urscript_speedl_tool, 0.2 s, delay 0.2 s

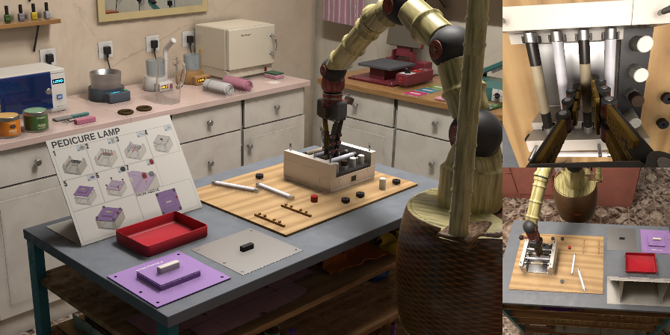R 260 743 2395, -1 100 1, 67 1 -74, 15. Base. Camera 844, 0 31 95, 100 0 0

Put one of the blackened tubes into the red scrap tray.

speedl(in_tool([0.000, -0.004, -0.018, 0.00, 0.00, 0.00]), a=5)
rq_move(255)
set_base([0.000, 0.000, 0.00])
